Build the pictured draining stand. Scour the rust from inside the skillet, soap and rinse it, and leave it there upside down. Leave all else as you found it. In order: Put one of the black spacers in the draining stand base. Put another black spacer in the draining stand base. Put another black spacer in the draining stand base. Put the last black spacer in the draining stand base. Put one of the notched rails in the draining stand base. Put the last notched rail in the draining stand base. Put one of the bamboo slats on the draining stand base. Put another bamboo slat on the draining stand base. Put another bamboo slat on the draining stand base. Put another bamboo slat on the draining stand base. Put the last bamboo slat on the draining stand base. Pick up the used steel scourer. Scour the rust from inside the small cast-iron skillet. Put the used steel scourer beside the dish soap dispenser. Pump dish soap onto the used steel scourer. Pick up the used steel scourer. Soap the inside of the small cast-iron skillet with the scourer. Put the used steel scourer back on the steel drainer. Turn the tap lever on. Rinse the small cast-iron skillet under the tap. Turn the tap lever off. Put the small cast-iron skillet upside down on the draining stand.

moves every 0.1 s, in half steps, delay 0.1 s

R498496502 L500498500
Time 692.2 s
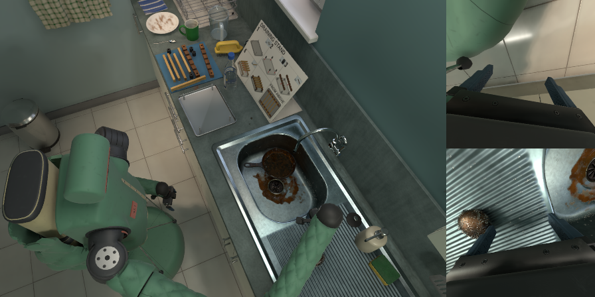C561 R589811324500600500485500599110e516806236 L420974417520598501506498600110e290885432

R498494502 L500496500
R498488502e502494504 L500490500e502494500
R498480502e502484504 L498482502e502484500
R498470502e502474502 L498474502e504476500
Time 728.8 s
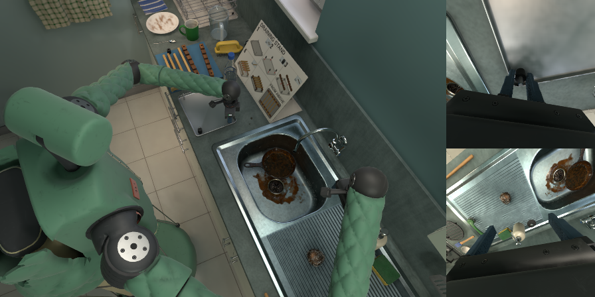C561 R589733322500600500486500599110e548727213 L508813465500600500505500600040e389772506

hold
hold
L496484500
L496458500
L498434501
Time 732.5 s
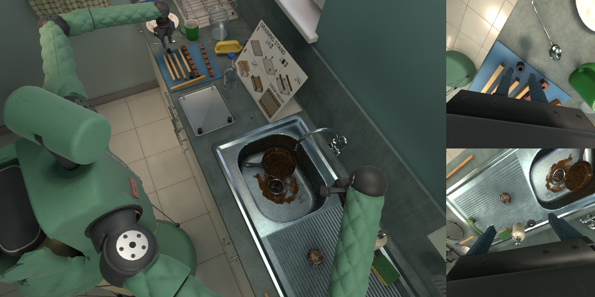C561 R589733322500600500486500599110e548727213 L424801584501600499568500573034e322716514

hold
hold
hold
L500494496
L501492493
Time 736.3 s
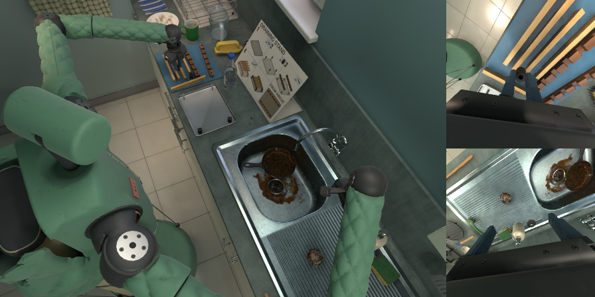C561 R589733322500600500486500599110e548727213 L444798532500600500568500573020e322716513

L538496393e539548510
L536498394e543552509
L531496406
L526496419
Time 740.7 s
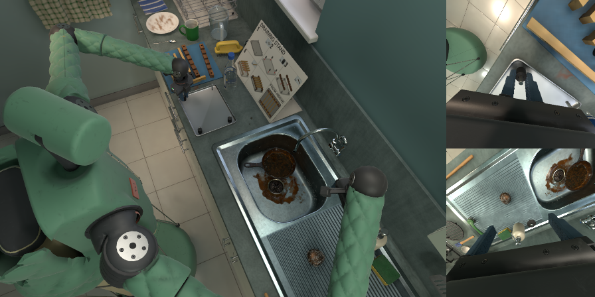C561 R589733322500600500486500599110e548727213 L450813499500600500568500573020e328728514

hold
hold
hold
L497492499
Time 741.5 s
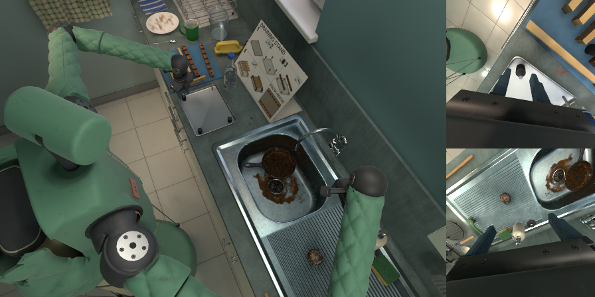C561 R589733322500600500486500599110e548727213 L450805500500600500568500573040e327725514

L501440511500490500500
L504456525500478500496
L509478545500460500500
L512498559500446500494
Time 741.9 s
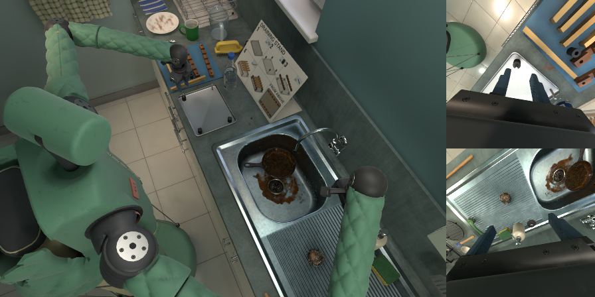C561 R589733322500600500486500599110e548727213 L452796505500600500555500583037e326722515

L514508567500438500500
L513510570500438500500
L514510571500436500500
L514508571502436499495
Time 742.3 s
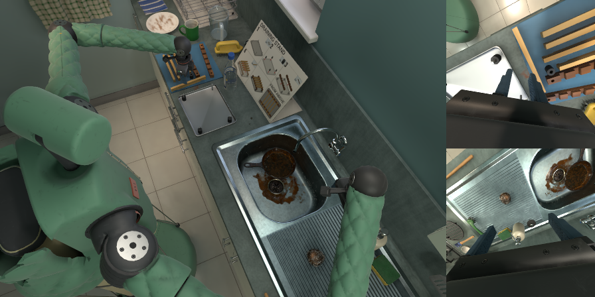C561 R589733322500600500486500599110e548727213 L455798520500600499512501599034e329726515

L515508569503438501500
L513508565503440501500
L511506553502452499500
L507502537502466499500
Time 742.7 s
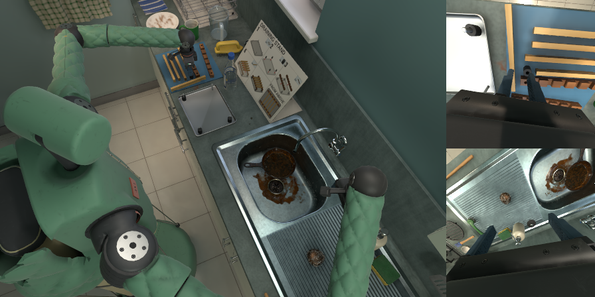C561 R589733322500600500486500599110e548727213 L458801534500600500470500596029e333730516

L503500519500482500500
L499498503500494500500
hold
hold
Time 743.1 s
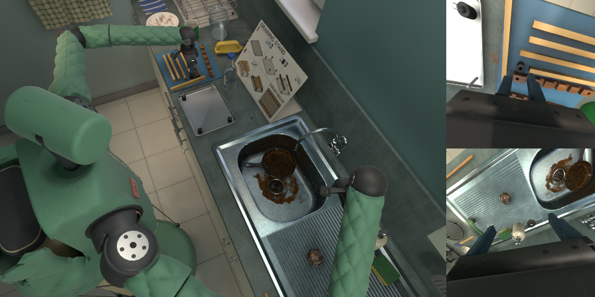C561 R589733322500600500486500599110e548727213 L458801537500600500462500593029e334731516

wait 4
L499496498
hold
hold
L498516496
L500534496
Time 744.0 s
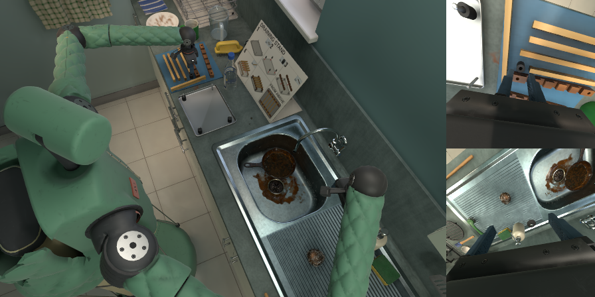C561 R589733322500600500486500599110e548727213 L458801537500600500463500593029e334731516

L500540496
L499530498
L498526496
L498522496
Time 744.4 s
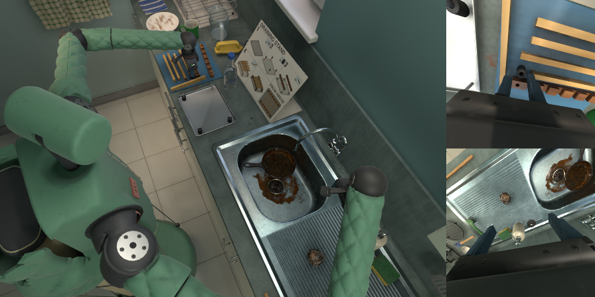C561 R589733322500600500486500599110e548727213 L458809537500600500463500593029e335734515

L498512496
hold
hold
L499496498502500499471
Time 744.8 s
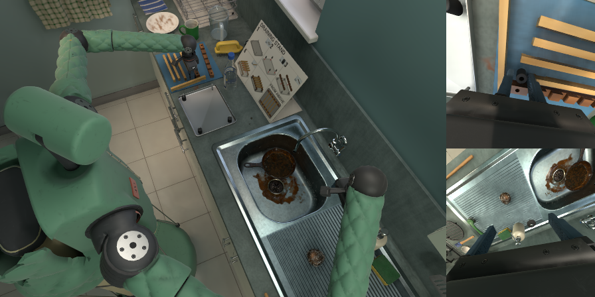C561 R589733322500600500486500599110e548727213 L458812536500600500463500593029e335735515

hold
hold
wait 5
L499494498
hold
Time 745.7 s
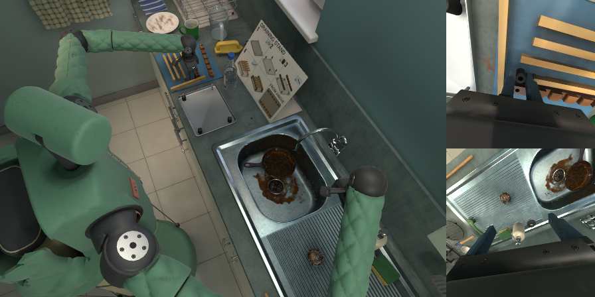C561 R589733322500600500486500599110e548727213 L458812536500600500463500593021e335735515

hold
hold
L499476498
L503456496
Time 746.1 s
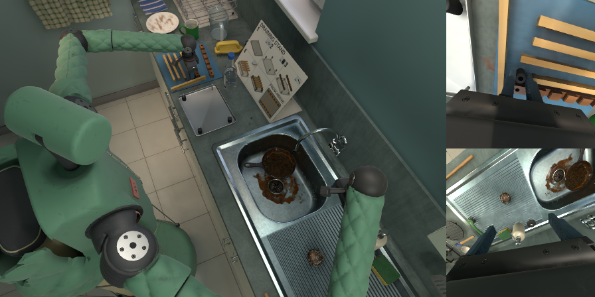C561 R589733322500600500486500599110e548727213 L458811536500600500463500593021e335735515

L512442489e519498506
L526440480
L550448470
L569466460
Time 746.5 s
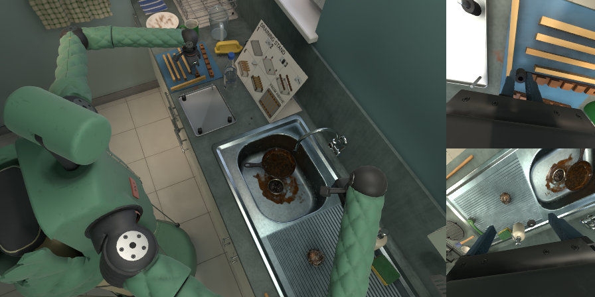C561 R589733322500600500486500599110e548727213 L464799533500600500463500593021e339735516

L579484457
L579492457
L566496462
L549494468
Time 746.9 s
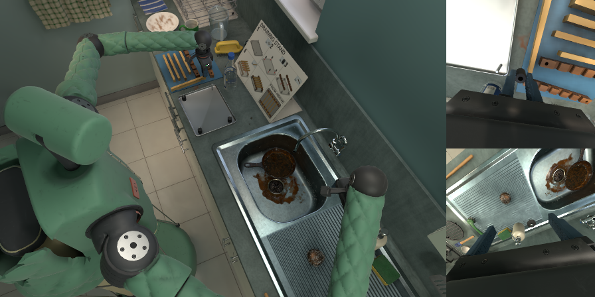C561 R589733323500600500486500599110e548727213 L480798525500600500463500593021e353745517

L525494483
hold
hold
hold
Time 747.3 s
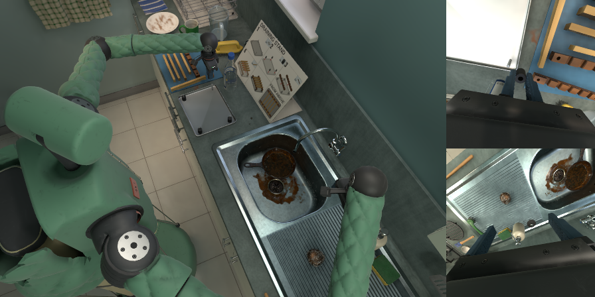C561 R589733322500600500486500599110e548727213 L484797523500600500463500593021e357747517

hold
L499498498
L499498498
hold
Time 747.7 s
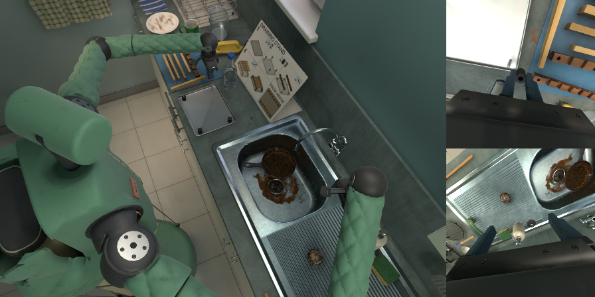C561 R589733322500600500486500599110e548727213 L484798523500600500463500593021e357747517

L497498499
hold
hold
hold
L499498498
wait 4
L504502478
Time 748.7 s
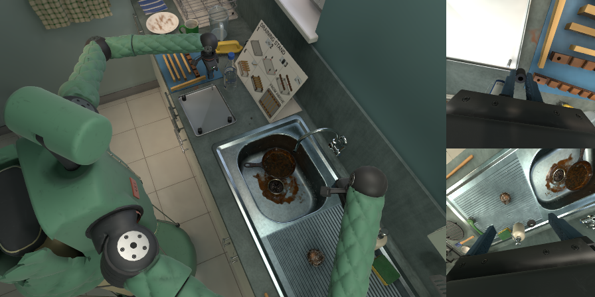C561 R589733322500600500486500599110e548727213 L484798523500600500463500593021e357747517

L513506460
L513510460
L508512476
L503514487
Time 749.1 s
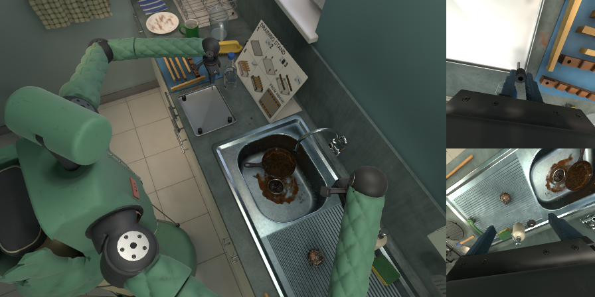C561 R589733322500600500486500599110e548727213 L486801516500600501463499593021e359750516

L500516496
L497524499
L497530499
L497536499
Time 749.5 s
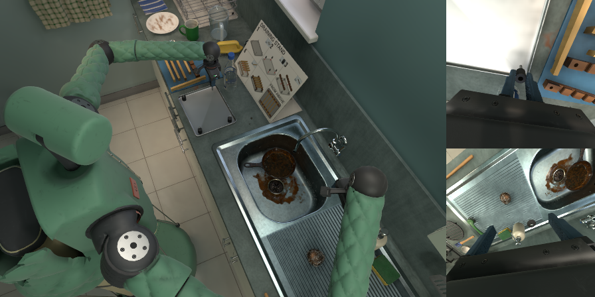C561 R589733322500600500486500599110e548727213 L486806516500600500463500593021e359752515

L499536498e512514496
L499532498
L499520498
L496512497
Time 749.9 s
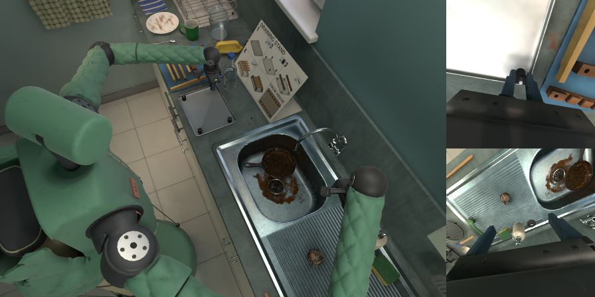C561 R589733322500600500486500599110e548727213 L487813516500600500463500593021e360754515

hold
L497500499
hold
L499498498500500500500
hold
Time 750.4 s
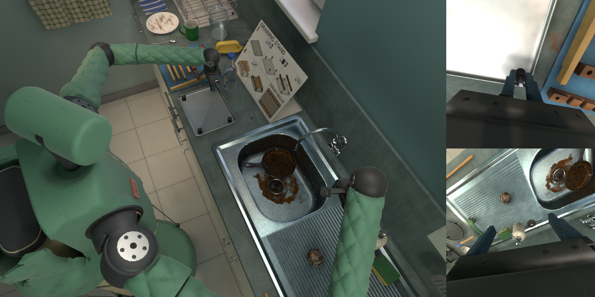C561 R589733322500600500486500599110e548727213 L487813516500600500463500593021e359754515

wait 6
L499496498500500500519
hold
hold
hold
hold
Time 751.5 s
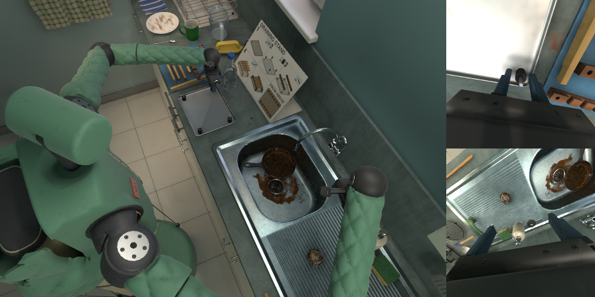C561 R589733322500600500486500599110e548727213 L487813516500600500463500593040e360754515

L497482499
L497460499
L497438499
L497426499
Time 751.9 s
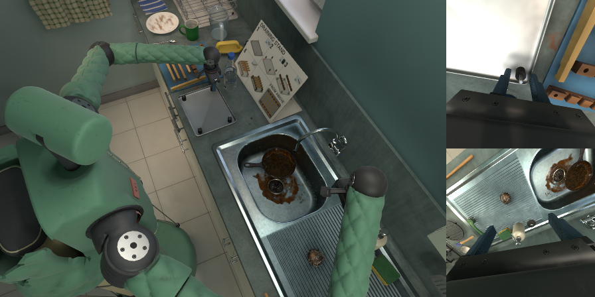C561 R589733322500600500486500599110e548727213 L487808516500600500463500593040e359751516

L495430507500492500500
L489444517498482501500
L479468533498464501500
L470490551500448500500
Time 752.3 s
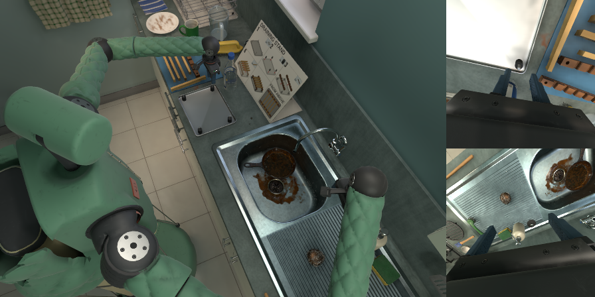C561 R589733322500600500486500599110e548727213 L485796518500600500454500589040e357747517

L469506563500438500500
L469510572500432500500
L476510575500432500500
L483508576502432499496
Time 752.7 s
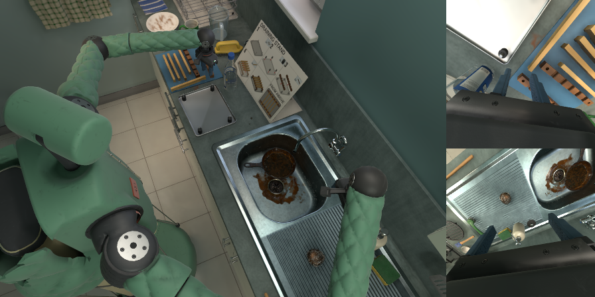C561 R589733322500600500486500599110e548727213 L479797532500600499419500559040e353746517

L493508573502432499500e521510501
L499506572502432499494
L502504571500434500500
L503506572500436500500
